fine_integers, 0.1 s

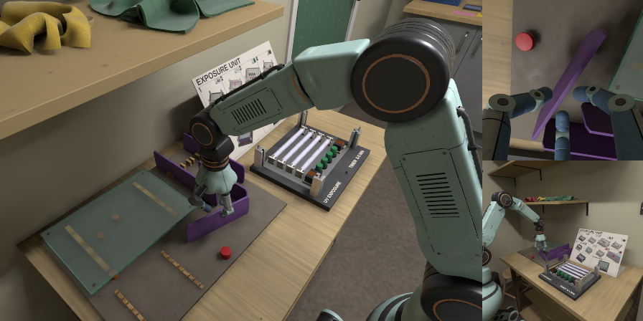R 458 40 89, 0 0 -100, 94 -33 0, 30, tips 0 -23 146, 21 11 146, -20 11 146. Base. Camera 116 413 690, 44 -61 -66, -80 -60 2
45824,4046,8942,-25636,-18111,49,2986,0,-2277,14616,2052,1141,14596,-1955,1121,14642,0,0,0

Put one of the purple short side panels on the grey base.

45835,4057,7642,-25623,-18102,-143,834,0,-1177,14216,652,341,13996,-555,321,13942,-9,1,-1
